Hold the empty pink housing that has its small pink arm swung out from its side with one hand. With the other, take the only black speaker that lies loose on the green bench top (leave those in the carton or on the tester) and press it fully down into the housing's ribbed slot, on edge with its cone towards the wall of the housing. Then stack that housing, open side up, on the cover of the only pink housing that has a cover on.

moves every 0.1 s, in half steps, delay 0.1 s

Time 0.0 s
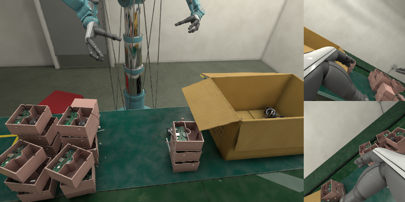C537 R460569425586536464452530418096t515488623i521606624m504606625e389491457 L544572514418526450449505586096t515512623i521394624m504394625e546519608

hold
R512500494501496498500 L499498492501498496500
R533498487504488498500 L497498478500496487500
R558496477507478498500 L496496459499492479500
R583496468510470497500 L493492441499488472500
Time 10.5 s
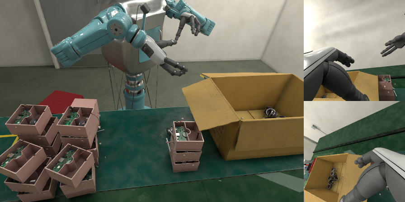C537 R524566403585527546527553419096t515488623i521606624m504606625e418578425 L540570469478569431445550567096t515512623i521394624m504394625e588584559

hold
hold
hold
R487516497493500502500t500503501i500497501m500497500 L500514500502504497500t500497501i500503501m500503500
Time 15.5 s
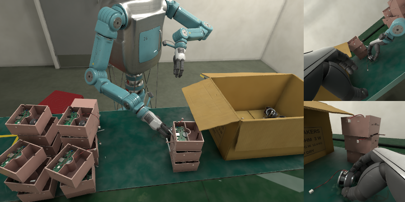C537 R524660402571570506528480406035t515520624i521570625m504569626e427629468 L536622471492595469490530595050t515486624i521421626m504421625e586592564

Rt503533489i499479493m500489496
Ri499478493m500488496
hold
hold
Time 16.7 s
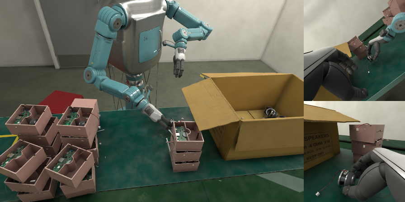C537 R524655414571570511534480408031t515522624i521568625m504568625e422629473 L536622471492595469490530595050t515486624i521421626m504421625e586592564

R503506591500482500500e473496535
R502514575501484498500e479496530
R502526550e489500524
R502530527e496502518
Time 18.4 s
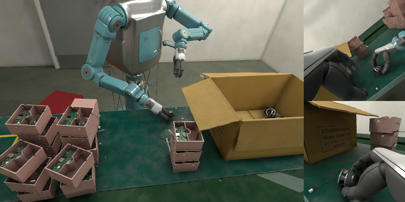C537 R525661432569570518543480412039t515518624i521573626m503572626e418629481 L536622471492595469490530595050t515486624i521421626m504421625e586592564

hold
Rt500497500m501504500
hold
hold
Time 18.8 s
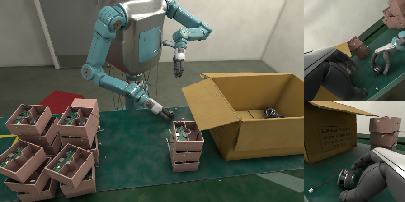C537 R525661432570570518543480412057t515511624i521583626m504582626e418629481 L536622471492595469490530595050t515486624i521421626m504421625e586592564

R498496499
R492492497
R484484495 L499504494500498500500
R476476494 L495508486500496500500
R469466488500502500500 L491516475500494500500
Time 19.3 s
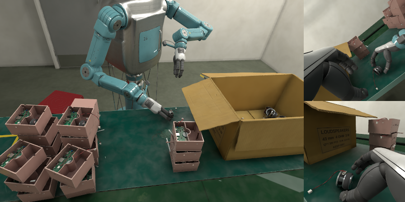C537 R522658431570570518543480412057t515511624i521583626m504582626e415628481 L535623471492595469489530595050t515486624i521421626m504421625e585592563

R463456479 L489522466500490500500e477514467
R465446460502506501500 L487528462502488501500e474516462
R470438441506510502500 L488528460502488501500e471518462
R477436429507514501500 L489528459500488500500e469520465
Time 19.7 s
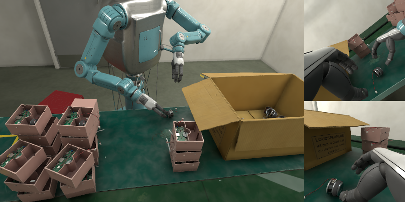C537 R515649425570570516540481410057t515511624i521583626m504582626e410624476 L533628463494595469482529594050t515486624i521421626m504421625e580596555

R481436424507514501500 L489526459500488500500
R485438422507516501500 L488526460500490500500
R489440420507516501500 L488528460500490500500
R494444417507516501500 L488528460500488500500
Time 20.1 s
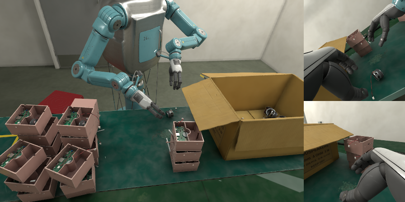C537 R511636410571569513532486406057t515511624i521583626m504582626e411622468 L531632456496595469475529593050t515486624i521421626m504421625e575599550

R499446413509518502500 L488526460500488500500
R508450412509518502500 L487528462500488500500
R515456413509518502500 L488528460500488500500
R523462412509520502500e561484438 L488528460500490500500e460504466
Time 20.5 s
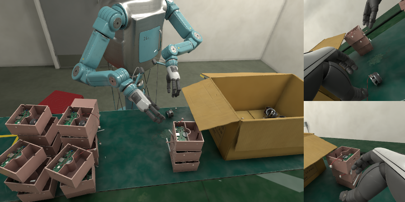C537 R511625392572569509520492402057t515511624i521583626m504582626e417618454 L528638447498595470467528590050t515486624i521421626m504421625e566602543

R530466412506520502500e571484441 L488526460500490500500
R532474423506516502500 L490522464500490500500
R527484442504512501500 L491518473500492500500
R517492465503508500500 L494510485
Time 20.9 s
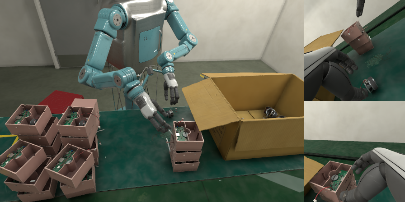C537 R517617372571570504506499400057t515511624i521583626m504582626e432613440 L526645438501595470460528587050t515486624i521421626m504421625e556603535

L499504494500498500500
R501500498500502500500
hold
hold
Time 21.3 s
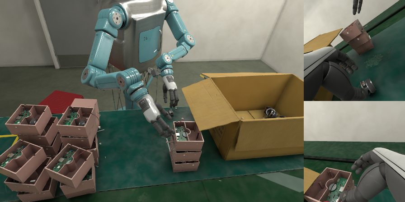C537 R519617369572570502503500400057t515511624i521583626m504582626e434613439 L525646437501595470459528587050t515486624i521421626m504421625e555603535

Rt500498501i500503500m500501500
R500500500t500486500i500517497m500510499
Rt500469494i500533490m500523495
Rt498463487i500535486m500538487
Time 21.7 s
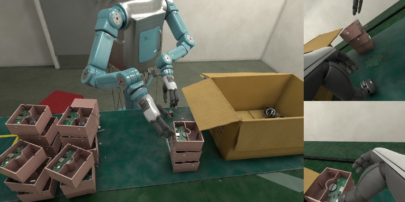C537 R519617369572570502503500400086t515496624i521600622m504593624e434613439 L525646437501595470459528587050t515486624i521421626m504421625e555603535

Rt499468483i500529484m500536485
hold
Rt501493492i500508495m500511493
Rt501498497m500504497
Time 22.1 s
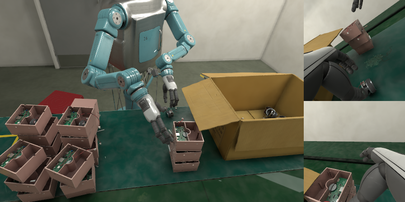C537 R519617369572570502503500400096t514464607i521629607m504629609e434613439 L525646437501595470459528587050t515486624i521421626m504421625e555603535

Ri500500501m500500501
R507508501t500505505i500494505m500493506 L500508497500500497500
R519518502t500512510i500488510m500488510 L498522493501498493500
R529530502i500488509m500489508 L497536490500498490500
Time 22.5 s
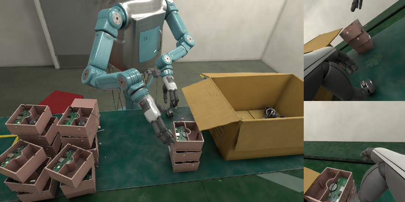C537 R520618369572570502503500400096t515467609i521626610m504626612e434613439 L526647437503595470459528587050t515486624i521421626m504421625e554603535

R536536503t500508506i500494504m500494504 L498544486500500490500
R539536502t500502502i500497501m500499500 L501546486499500492500
R536534503t500504501i500492503m500496501e534514509 L503540487
R529530502t500497497i500499501m500499501 L502532491
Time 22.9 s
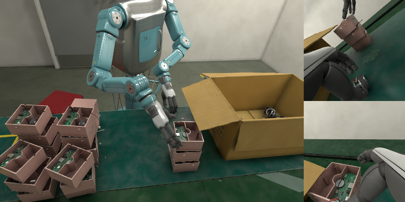C537 R528626369572570502503500400096t515477617i521615617m504617618e442616440 L526657433509595470460531586050t515486624i521421626m504421625e547606533

R523522500t500500499 L502524494e480512502
R513512500t500505502i500499500m500499500 L502516497e484512505
R504504501t501518507i499489504m500493502 Le492506501
Rt500501501i500501500m500500501
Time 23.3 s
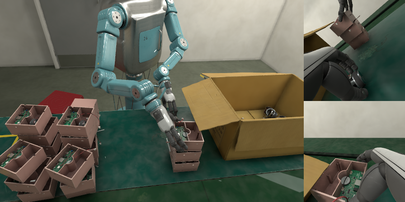C537 R531629370572570502503500400096t515483619i521611619m504614619e444617441 L526660433509595470460531586050t515486624i521421626m504421625e544608533

Rt500503501i500499501m500499501
Rt500491497i500506498m500504499
hold
hold
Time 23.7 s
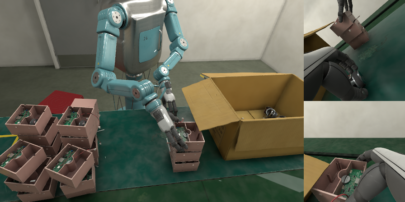C537 R531629370572570502503500400096t515480619i521615619m504616620e444617441 L526660433509595470460531586050t515486624i521421626m504421625e544608533

hold
Rt500503501i500498501m500498501
Rt500507504i500495503m500495503 Lt499500501
Rt500505502m500495503
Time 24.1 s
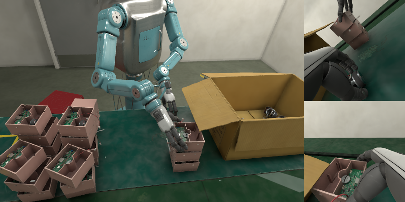C537 R531629370572570502503500400096t515481619i521613620m504614621e444617441 L526660433509595470460531586050t515486624i521421626m504421625e544608533

Rt500503501i500496503m500495503 Lt499501500
Rt500505503i500496503m500495503
Rt500503502i500494503m500495503
Ri500498500m500495501
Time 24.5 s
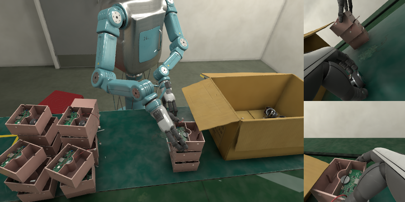C537 R531629370572570502503500400096t515485622i521611622m504609624e444617441 L526660433509595470460531586050t515486624i521421626m504421625e544608533

Rt500499499m500495501
Rm500495500
Rm500494501
Rm500495500 Lt500501500
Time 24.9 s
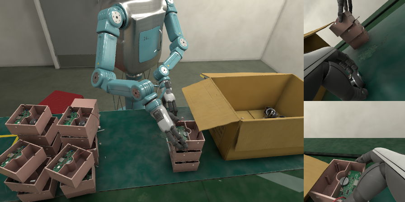C537 R531629370572570502503500400096t516482620i521608623m504601625e444617441 L526660433509595470460531586050t515486624i521421626m504421625e544608533

Rm500495500
Rm500496500
Rt500509503i500493502m500498500
Rt500519505i500487504m500495500
Rt500529505i499482504m500491500
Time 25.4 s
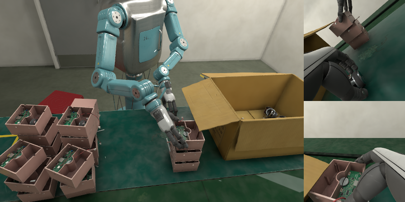C537 R531629370572570502503500400096t516484621i522606624m504598625e444617441 L526660433509595470460531586050t515486624i521421626m504421625e544608533

hold
Rt499524504m500489501
Rt498522503m500488500
Rt497522503i499484504
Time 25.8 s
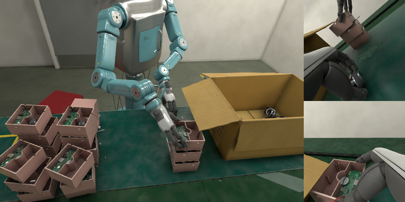C537 R531629370572570502503500400096t517489622i521603625m504600625e444617441 L526660433509595470460531586050t515486624i521421626m504421625e544608533

hold
hold
Lt500499500i500503500m500502500
Lt500495500i500505500m500505500
Rt496521502 Li500506500m500505500
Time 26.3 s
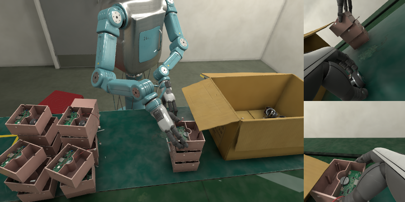C537 R531629370572570503503500400096t517489623i521606624m504601625e444616441 L526660433509595470460531586048t515485624i521423626m504422625e544608533

Lt500495500i500506500m500505500
Lt500496500i500506500m500505500
Rt495519502m501485500 Lt500496500i500506500m500505500
Lt500496500i500501500m500505500
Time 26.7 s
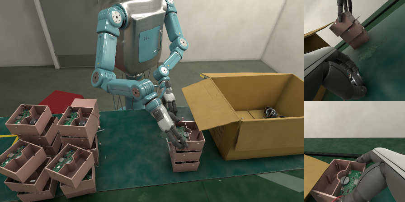C537 R531629370572570503503500400096t517490623i522607624m504601625e444616441 L526660433509595470460531586036t515480624i521429626m504428625e544608533

Lt500496499i500505499m500501499
Lt501482496i500514496m500505498
Lt503469490i499522493m500509497
Lt504464487i499524491m500510496
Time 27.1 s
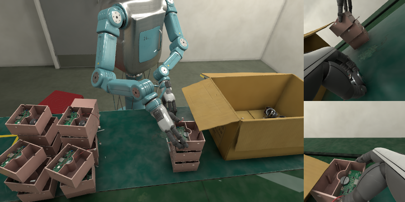C537 R531629370572570503503500400096t517489623i522607624m504601625e444616441 L526660433509595470460531586033t515479624i521431626m504430625e544608533

Rt494518502i499480505 Lt504464487i499526491m500510497
hold
hold
hold
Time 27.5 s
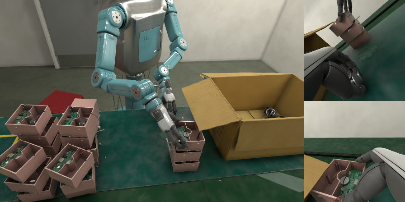C537 R531629370572570503503500400096t517489623i522607624m504601625e444616441 L526660433509595470460531586030t515477624i522431626m504433625e544608533

R497500498 L500492500
R488494499 L499482502
R464490497 L499470504
R440488499i498479505m501484501 L497460508
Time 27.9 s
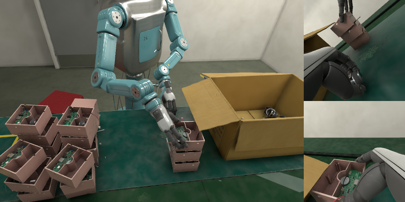C537 R530628370572570503503500400096t514490623i523605625m504602625e441616441 L526658433509595470460531586030t515477624i522431626m504433625e546607533

R421488510500496500500e430498512 L497454508
R413490524500492500500 L496452505496502499500
R410494541499490502500t500517502m502483500 L496448505486504499500
R415498558499486502500e406492543 L496444505478508498500e531498516
